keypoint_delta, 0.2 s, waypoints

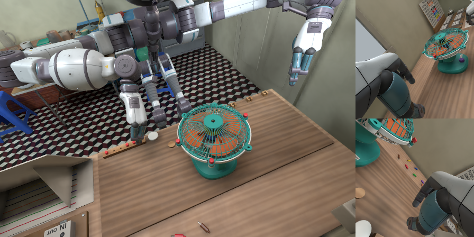R -228 520 405, -30 93 -19, 32 -9 -94, 15, tips 21 32 153, 24 81 155, 8 54 92. L 343 392 513, -7 99 -15, 41 17 90, 38, tips 22 -18 153, 22 -98 155, 9 -54 92. Base. Camera 1454, -10 73 67, 99 13 0

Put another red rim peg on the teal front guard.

R472528524493497514480499520t500502501i500500500m500500501 L500500500502501504498500496t500500500i501500500m500500500 B500500500
